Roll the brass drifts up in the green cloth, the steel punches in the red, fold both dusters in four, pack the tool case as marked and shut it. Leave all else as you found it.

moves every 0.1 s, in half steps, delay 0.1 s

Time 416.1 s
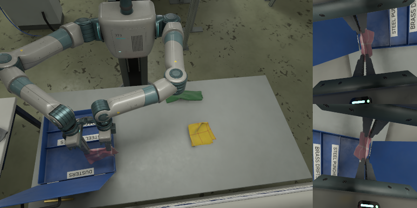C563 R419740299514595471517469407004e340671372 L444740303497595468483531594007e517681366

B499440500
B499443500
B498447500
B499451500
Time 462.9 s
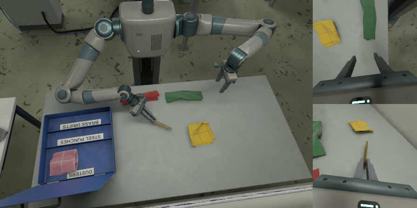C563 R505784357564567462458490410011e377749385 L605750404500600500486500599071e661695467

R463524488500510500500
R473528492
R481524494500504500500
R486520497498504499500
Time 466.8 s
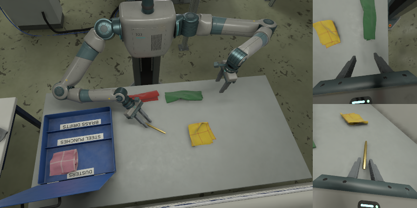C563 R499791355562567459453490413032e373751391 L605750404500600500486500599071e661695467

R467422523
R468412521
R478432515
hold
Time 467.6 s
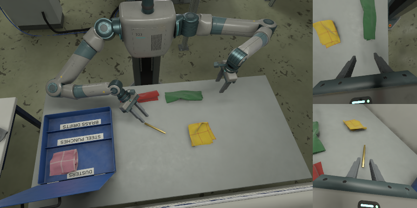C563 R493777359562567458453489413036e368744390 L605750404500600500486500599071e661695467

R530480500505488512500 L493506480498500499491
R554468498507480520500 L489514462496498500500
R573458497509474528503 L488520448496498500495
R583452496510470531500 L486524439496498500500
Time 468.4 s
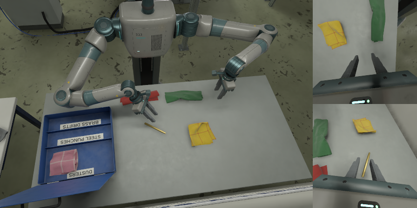C563 R511768357551583477476488404039e397727364 L602756390500600497485503599051e659696453

R593478497505474528500 L479526440494498503497
R595494498501478526500 L478528442493498505500
R598504497499480522500 L475528442493498505500
R598514497497482521500 L474528444493498505500
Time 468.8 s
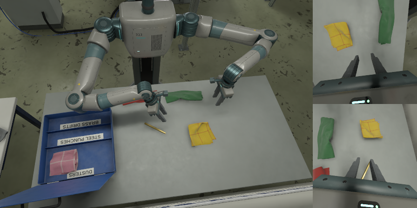C563 R526765356541590486491489401039e418719356 L599760381499600494484506599048e657698447

R598516497497482521500 L473528446494498506496
R598518497497482521500 L475528447494498506500e487508458
R599518496497482521500 L475528447494498506500
R599518496497484521500 L475528447493498505500
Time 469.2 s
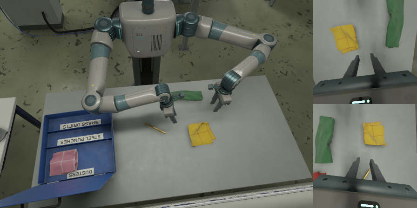C563 R541768355531594489502488401039e439716354 L596765372496600491483508598044e655699440

R599518496497484521500 L475528447492498507497
R599518496495484520500 L473530446
R595518498496484519500 L474528449494498506500
R582514497497486517500 L477524455494500506500
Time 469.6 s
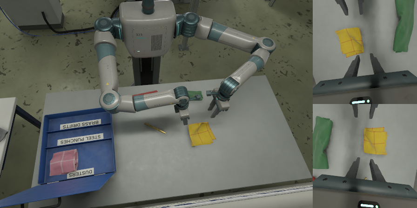C563 R557771354520597491512488402039e461713357 L592770364493599488481510598041e653701434

R563510498498488512500 L482518467
R538504498 L487510479496500503500
hold
hold
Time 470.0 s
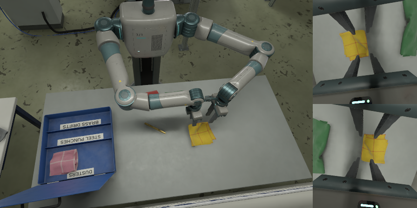C563 R567773354514599491519489403039e472711360 L590773359491599486481512597041e652703432

R499498502
R499498502
hold
hold
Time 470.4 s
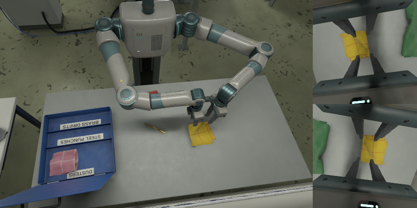C563 R567773354514599491520488403039e472711360 L589773358491599486481512597041e652703431

hold
R497514501500500500503 L497512501
R498532499500500500505 L498530499500500500504
R499558497e503530506 L499558497
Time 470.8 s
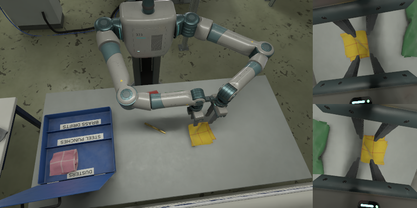C563 R567774354514599491520488403039e472712360 L590774358491599486481512597041e652704431

R500574496500500500507e502538508 L500574496
R497580496 L498580495
R497576498 L498574495497500501500
R498562499498500499500 L497562496
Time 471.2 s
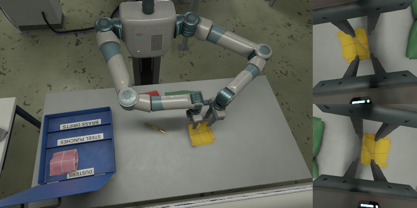C563 R567785353514599491520488403046e473718361 L590784357490599486481512597045e651708431

R497548501 L498548499
R499532502 L499534502
R499522502 L499522502
R497514501
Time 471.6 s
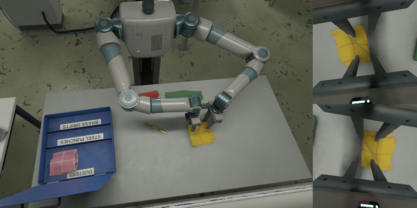C563 R567792353514599491519488403046e473722362 L590792357490598485481512597045e650712431

R497506501 L497504501
hold
hold
hold
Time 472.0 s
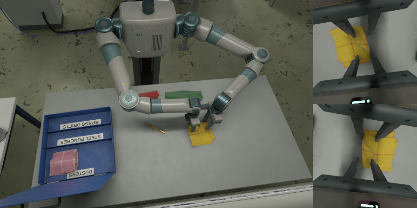C563 R567794352514599490519488403046e473723363 L590794357490598485481513597045e650712431

hold
R497500501 L499500502
R497502501 L497504501
R499504502 L497506501
R499506502 L497508501
R499504502 L497508501
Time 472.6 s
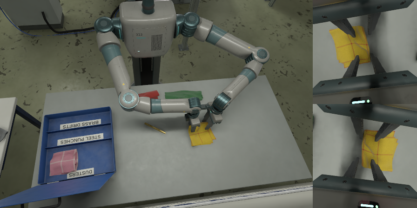C563 R567794352514599490519488403046e473723363 L590794357490598485481513597045e650712430

R499504502500500500494 L497508501500500500496
R498504499 L498506499
R499502497500502500495 L499504497500500500490
R498502495 L500502491
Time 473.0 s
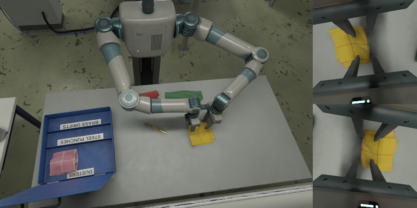C563 R567794353514599491519488403035e473723363 L590794357490599486481512597035e650712430

R499502493500500500495 L500502491498500499494
R500502491498500499500 L500502488
R500500491498500499493 L499502490497500501494
R500500491 L499500490
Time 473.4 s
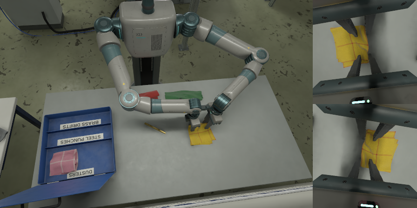C563 R567794352514599491519489403024e473723363 L590794356490599486481512597024e650712429

R500500491498500499495 L499500493497500501494
R500500491 L499502493
R499500493498500499494 L498502495500500500495
R501500494 L500502496
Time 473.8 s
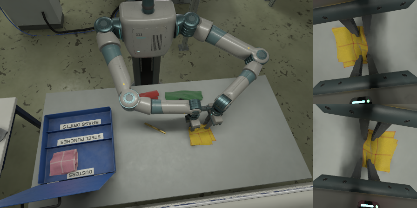C563 R568794350514599491519488403013e473723363 L590794354490598485481513597014e649713429

R501502494500500500493 L501502494501500498493
R500502491500500500493 L500502491500500500493
R500502488 L501502489500500500495
L500502491500500500495
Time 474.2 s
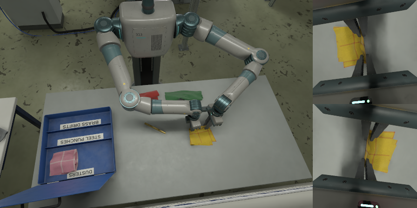C563 R568794349514599491519488403005e474723363 L590794353490598485481513597005e649713428

hold
R498502499500500500490
L500502500
R497502501 L500502500501500498490
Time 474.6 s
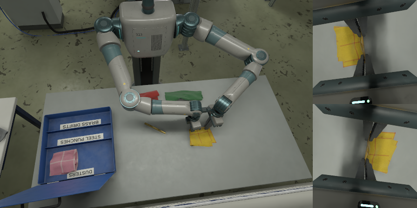C563 R568794348514599490519488403004e474723363 L590794352490598485481513597005e649713428

hold
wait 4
R497500501 L499500502
R496496500 L499498502
R497492498 L499492502
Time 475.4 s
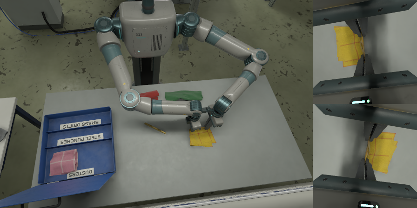C563 R568794348514599490519488403004e474723363 L590794352490598485481513597004e649713427

R497486498 L500486500
R497474494 L500474496
R499464490 L502464492
R498454487 L501456489
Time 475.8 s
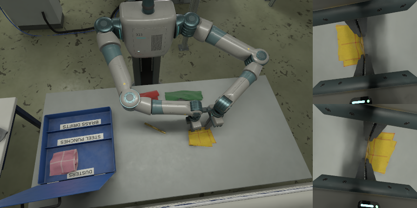C563 R568792347514599491519488403003e474721363 L591792351490598486481512597004e649712427

R499452486 L501454487
R498448487 L501450487
R497444485 L500446484498500499500
R495438484498500499500 L498438483
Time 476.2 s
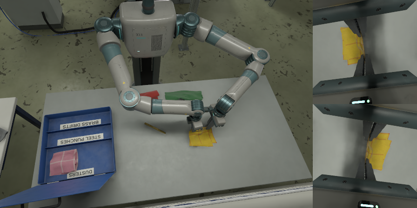C563 R569785345514599491519488403003e474717362 L591785349490598486481512597004e648709426

R494434483497500501500 L495434484
R492430482496500500500 L494430483498500499500
R492428482 L494428483497500498500
R489428482 L492428482e492470482
